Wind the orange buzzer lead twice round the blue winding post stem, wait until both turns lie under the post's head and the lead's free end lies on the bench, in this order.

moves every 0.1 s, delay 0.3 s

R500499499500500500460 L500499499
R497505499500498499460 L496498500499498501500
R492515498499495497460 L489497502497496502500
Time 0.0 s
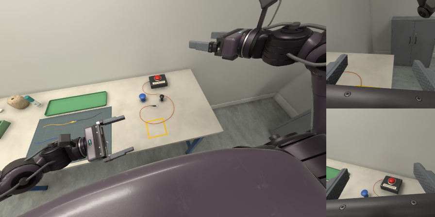C558 R528553353435529570575509566110e611585270 L465600287592507539538512408110e368553202

R488523498498493496500 L483495504496495503500
R486528499498493495460 L478493506496495504500
R484533499499493495460 L475492506496495504500
R482536499499493495460 L473491506496494503500
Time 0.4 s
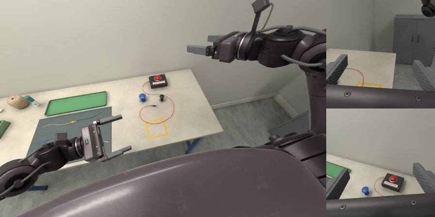C558 R525557352433532567572507569100e611585269 L462599288590510542541510409110e368549201

R480538499498493496470 L471491507496494503500
R479541499498493496500 L469490508496494504500
R478543499499492495500 L468490508496494504500
R478545500499492495500 L467489508496494503500
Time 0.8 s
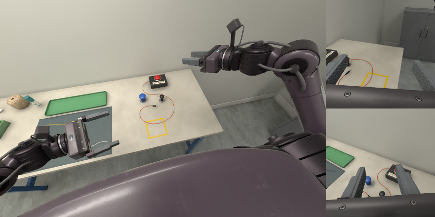C558 R518572353428539558564504576043e611586268 L450595291586518549548507413110e369534200

R478546500498493496500 L466489508496495503500
R478546500498493496500 L465489508496495504500
R478546500499493495500e485515513 L465489508496494504500
R478546500499493495500e481519512 L465489508496494503500
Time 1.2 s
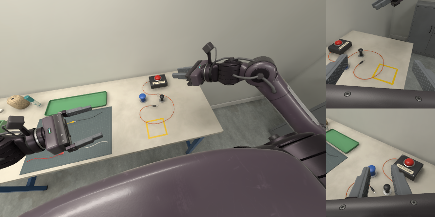C558 R508592353425545549555502583034e611586270 L436591295580526554555504417110e374522197

R478545499498493496500e480519512 L466489508496495503500
R479543499498493496500e480517513 L467489508496495504500
R480542500499493495500e479516513 L469490507496494504500
R482539500499493495500e479514513 L471490506496494504500
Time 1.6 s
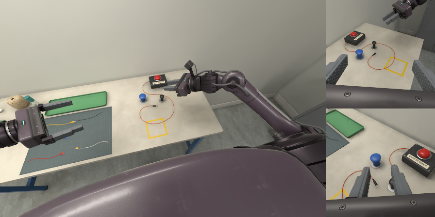C558 R497616353424552538545501589034e603594276 L418586299573535559562501422110e379515193

R485536499498493495500e480511513 L473491506496494504500
R487533499498493495500 L476492506496494503500
R488529499499492496500 L479493505496495503500
R491525499499492496500 L482494504496495504500
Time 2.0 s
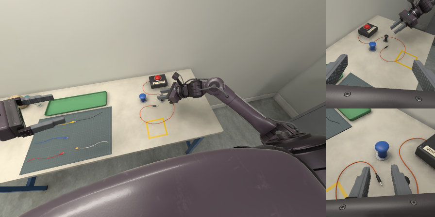C558 R488633353424559528535500594034e594600281 L405582303565543563569500428110e382511192

R495516500499495496500 L488496502497496503500
R499506499 L496498500499498502500
hold
hold
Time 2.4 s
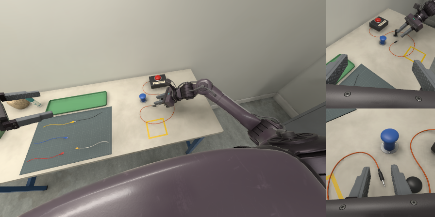C558 R484644353425564520525500597034e589601286 L397580305559549564574500433110e383509192

L501499499
hold
hold
R501499500 L502499499
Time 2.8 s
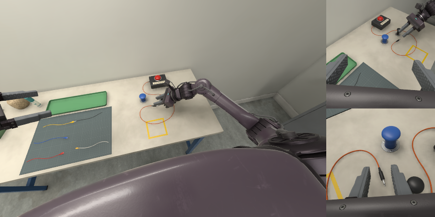C558 R484644353426564519524499597034e588601287 L397580305558550565575500433110e383509192

hold
hold
R501501499500500500490
R497510499500501500500
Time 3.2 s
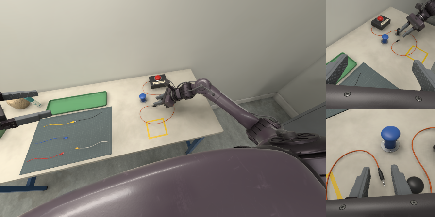C558 R484644353426564519525500597034e588601287 L397580305558550564574500433110e383509192

R493520500499502501500
R493522500
R495518501 L501499499
R496514501
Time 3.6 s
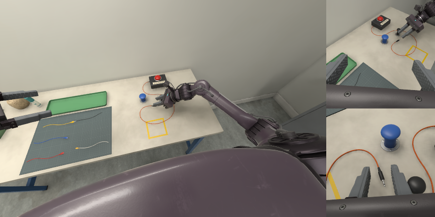C558 R483648353426564520525500597034e587602287 L397580305558550564575500433110e383509192

R498510500
R499504499
hold
hold
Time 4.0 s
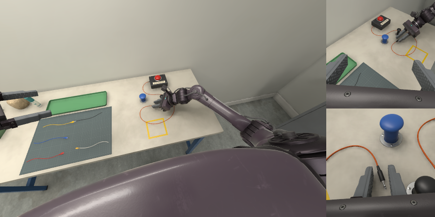C558 R480656354426564520526501597024e584605286 L397580305558550564575500433110e383509192

R501500500500500500476
hold
R501499499
hold
hold
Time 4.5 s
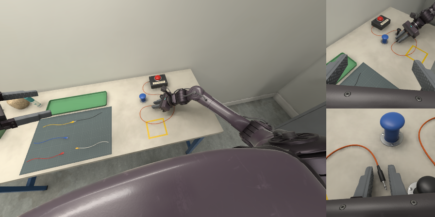C558 R480656354426564520526501596024e583605286 L397580305558550564574500433110e383509192

hold
R501499500
R501493500
R501487500
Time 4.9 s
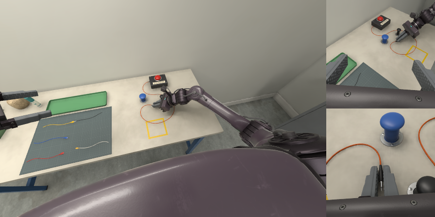C558 R480656354426564520526501597008e583605286 L397580305558550564574500433110e383509192

R501484499e500499501
R501482499500501500500
R501479500501504500500
R503475503501508501500
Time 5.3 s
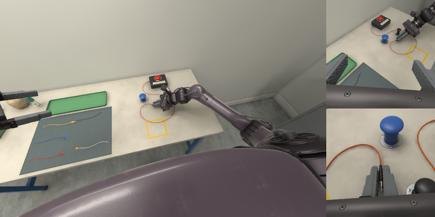C558 R480653354426564520526501596007e584604286 L397580305558550564574500433110e383508192

R505472504501509501500
R507468506501509501500
R509465508500510501500
R511462510500510501500e503496504
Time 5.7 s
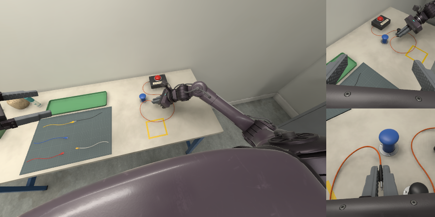C558 R481645355427564525532500595007e586604286 L397580305558550564574500433110e383509192

R512459511501509501500
R513456511501509501500
R514454512501510500500
R516453514501510500500
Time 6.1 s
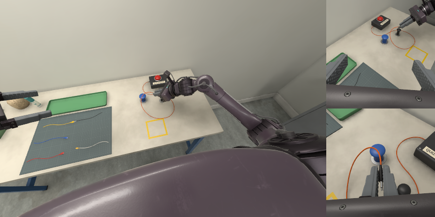C558 R484630358431563536546500589007e589601286 L397580305558550564574500433110e383509192

R516451514500509501500
R517450514500509501500e494485521
R517449514501510500500e497477524
R516449514501510500500e506463526
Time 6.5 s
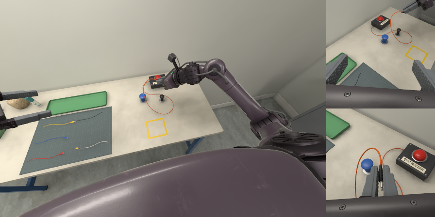C558 R490610364436561547559499581007e590596291 L397580305558550564574500433110e383509192

R517448514501510501500e510453524
R517447513500509501500e509451521
R516448512500509501500e505452518
R516449512501510501500e501454515
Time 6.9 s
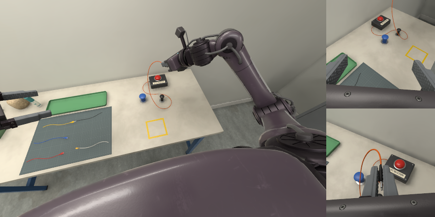C558 R498585372445560557571499570007e592579303 L397580305558550564575500433110e383508192

R515449512501510500500e499456513
R513450510501509500500e497455510
R512451509501510501500e495456508
R511453508501510501500e494454504
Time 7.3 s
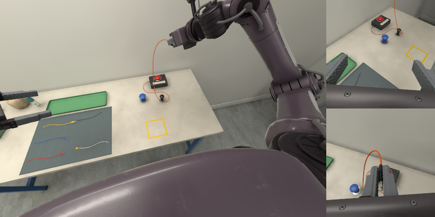C558 R503565377451559564580499561007e594564309 L397580305558550564575500433110e383508191

R509455506501509501500e497451498
R508457504501510501500e496452495
R507461503501510500500e493454493
R505465502501510500500e491456491
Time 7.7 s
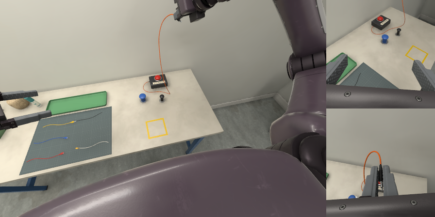C558 R508544381461558571588500548007e592544312 L397579305558550564575500433110e383508191

R505469501501510501500e491461490
R504474500501509501500e490467490
R503485500501505500500e493481494
hold
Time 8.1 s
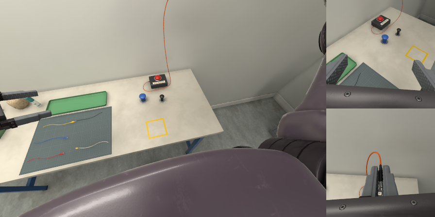C558 R511526384473557577594500533007e589519307 L397580305558550564574500433110e383508192

hold
hold
R502499499
L501499498
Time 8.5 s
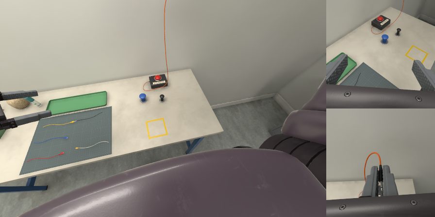C558 R512521384478557579596500527007e588514306 L397580305558550564574500433110e384508192

R501498497
hold
R501499498
hold
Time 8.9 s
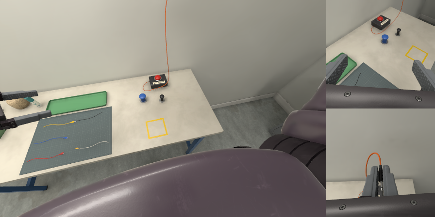C558 R512521384478557579596500527007e588515305 L397580304558550564575500433110e384508191

hold
hold
hold
hold
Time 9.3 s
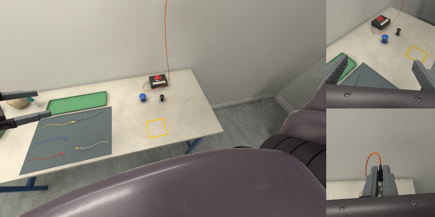C558 R512521384478557579596500527007e588514305 L397580304558550564574500433110e384508191

hold
hold
hold
R489498496500498500500e495493499
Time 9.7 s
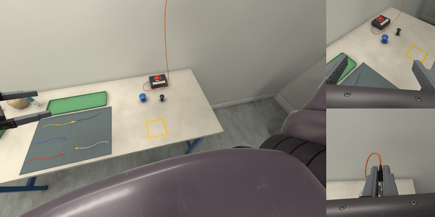C558 R512521384478557579596500527007e588514305 L397580304558550564574500433110e384508191

R476496493500496500500e490486498
R466494490500493500500e487481496
R459493487500491501500e485477493
R453492485501490501500e481475492
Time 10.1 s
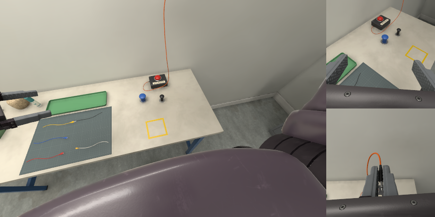C558 R508520383476557579596500529007e587513305 L397579304558550564574500433110e383508191

R450492483501489500500e478481497
R450497480501488500500e477490503
R453504476500488501500
R461515470499489501500
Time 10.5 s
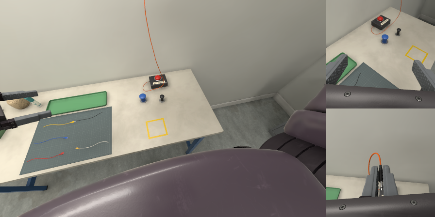C558 R489518378466556575591500541007e580504302 L397580305558550564575500433110e384508192

R471524464499491500500
R483533462499492499500
R492537462498493499500
R501541464497495498500e509508503
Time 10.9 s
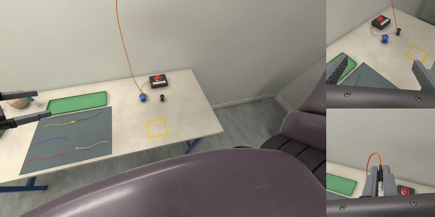C558 R470521366454556568583501556007e573501304 L397580305558550564574500433110e384508191

R506542466497496498500
R507543467498496499500
R508543468499497499500
R508545470499497499500
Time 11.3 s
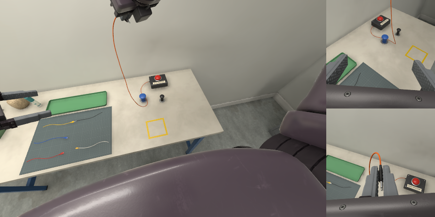C558 R467541348449560562577500564007e576505306 L397580305558550564574500433110e384508192

R507546472499496499500
R505547474499496499500
R503548475499496499500
R501549477498496499500
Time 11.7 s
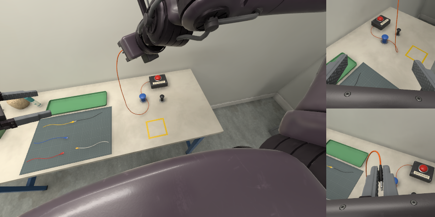C558 R470558337447561559574500567007e579510308 L397580305558550564574500433110e384508192

R499550479498496498500
R497551482498495498500
R496551484498495498500e484522514
R494552487497496497500
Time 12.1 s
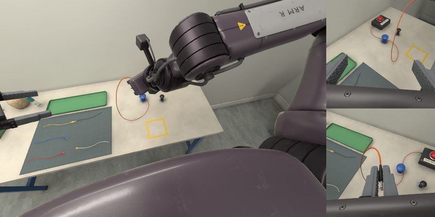C558 R470583326445564554570500572007e575519315 L397580305558550564575500433110e384508192

R492552489497497497500
R490552493498497498500
R489549497498497498500e486529509
R490542501e485522507
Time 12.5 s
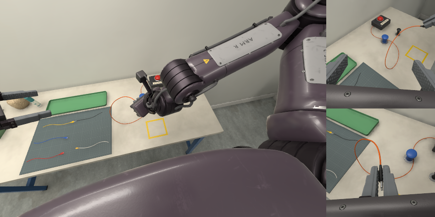C558 R467603321444568548565500576007e570526320 L397580305558550564575500433110e384508192

R492531503499499499500
R495516502
R499504500
hold
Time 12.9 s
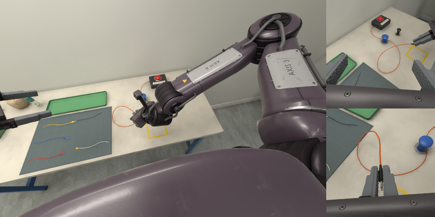C558 R462625320445571545563500578007e561540324 L397580305558550564575500433110e384508191

hold
hold
hold
R501499501
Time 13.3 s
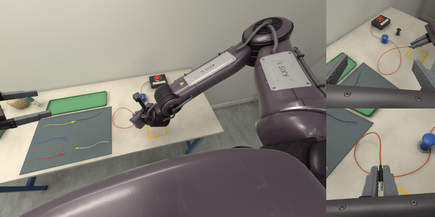C558 R461626320445571544563500578007e561541325 L397579305558550564574500433110e384508192

R500500501
R501500500
hold
hold
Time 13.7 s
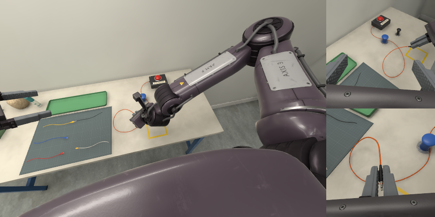C558 R461626321445571544563500578007e561541324 L397580305558550564574500433110e384508192

hold
R497509503
R492520507
R486527514
R482528522501501501500
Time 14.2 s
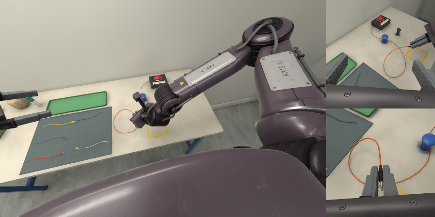C558 R461626321445571544563500578007e561541325 L397580305558550564574500433110e384508192

R479526532501502502500
R477522540502503502500
R475517545503503503500e475511500
R475513547503504504500
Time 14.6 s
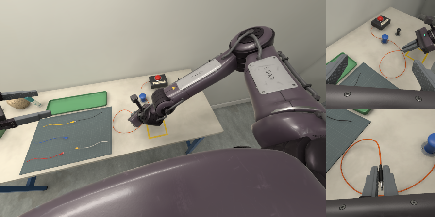C558 R454639329445570545564500577007e553549326 L397580305558550564575500433110e384508192

R476507549503504504500
R479504550502504503500
R490499553502505502500
R503495553502507502500
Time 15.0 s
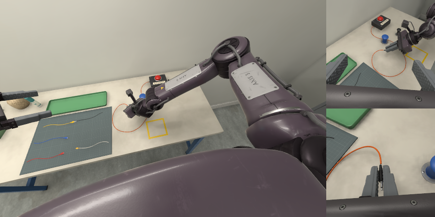C558 R444646346445567550567500574007e545554325 L397580305558550565575500433110e384508192

R519494550501509502500
R533495544500510501500
R545496532500510500500e521494502
R553496519500509499500e529492502
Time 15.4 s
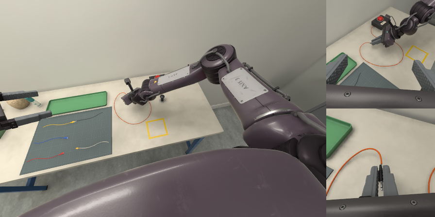C558 R440647372448563557574500567007e540558324 L397580304558550564575500433110e384508191

R555498502500508499500e535491501
R553500486499507499500e538490499
R545502471498505499500e537495496
R536504459497502498500e537503493
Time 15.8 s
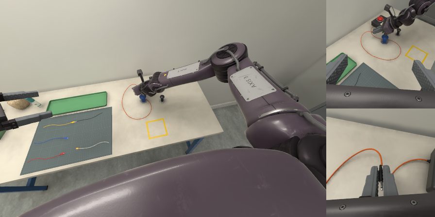C558 R457646384456564563582500557007e549556325 L397580304558550564575500433110e384508191

R521507450496498498500e527506493
R506507446496495498500
R488506446497492498500
R474504451498489498500
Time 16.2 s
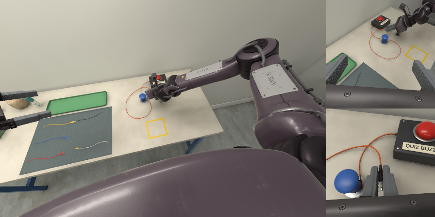C558 R477646371462567564586500551007e569554323 L397579304558550564574500433110e384508191

R460502462499488499500
R452500474500488501500
R448498491502490502500e461505505
R447496506503492503500e459504503
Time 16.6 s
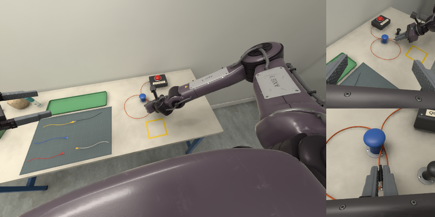C558 R472649351457570557580500561007e567555323 L397580305558550564574500433110e383508192

R453495522503496504500
R462495535503499504500
R477494546502502503500
R491494552502505502500
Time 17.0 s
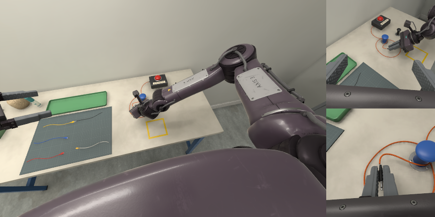C558 R447649347447567551569500572007e548559325 L397580305558550564575500433110e384508192

R508494554501508501500
R523495551501509501500
R538495541501510501500
R548496529500510500500e523494502
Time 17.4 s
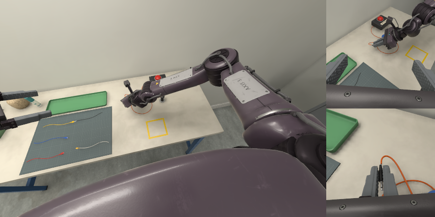C558 R438647365446564555571500570007e542560324 L397580304558550564575500433110e384508191

R554497514500509500500e532492501
R555499499499508499500e538493499
R552502482499506499500e538492497
R544502468499504499500
